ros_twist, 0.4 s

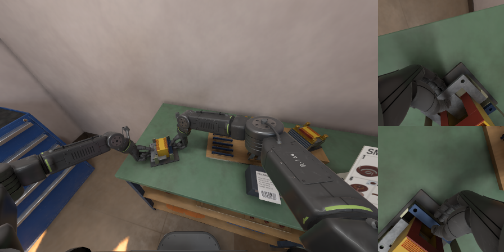R 532 86 900, -21 75 -62, 17 -60 -78, 13, tips 12 27 105, 20 52 106, 6 53 106, -9 34 55, -19 34 48. L 500 200 888, 24 -89 -39, 11 -38 92, 14, tips 13 -26 105, 20 -53 106, 5 -51 105, -9 -34 54, -18 -33 48. Base. Head 0 46. Camera 135 2 1461, 69 0 -72, 0 -100 0

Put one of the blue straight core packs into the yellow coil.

right_twist: {linear: {x: 0.002, y: -0.012, z: -0.005}, angular: {x: 0.32, y: 0.09, z: 0.00}}
right_gripper: {position: 0.013}
right_thumb: {thumb_x: 0.000, thumb_y: 0.000, thumb_z: 0.000}
right_index: {index_x: 0.000, index_y: 0.000, index_z: 0.000}
right_middle: {middle_x: 0.000, middle_y: 0.000, middle_z: 0.000}
right_ring: {ring_x: 0.000, ring_y: 0.000, ring_z: 0.000}
right_little: {little_x: 0.002, little_y: -0.001, little_z: 0.003}
left_twist: {linear: {x: -0.006, y: 0.021, z: 0.001}, angular: {x: 0.03, y: 0.00, z: 0.00}}
left_gripper: {position: 0.014}
left_thumb: {thumb_x: 0.000, thumb_y: 0.000, thumb_z: 0.000}
left_index: {index_x: 0.000, index_y: 0.000, index_z: 0.000}
left_middle: {middle_x: -0.002, middle_y: -0.002, middle_z: 0.001}
left_ring: {ring_x: 0.000, ring_y: 0.000, ring_z: 0.000}
left_little: {little_x: -0.001, little_y: 0.000, little_z: 0.002}
cmd_vel: {linear: {x: 0.000, y: 0.000}, angular: {z: 0.000}}
head: {pan: 0.00, tilt: 0.00}
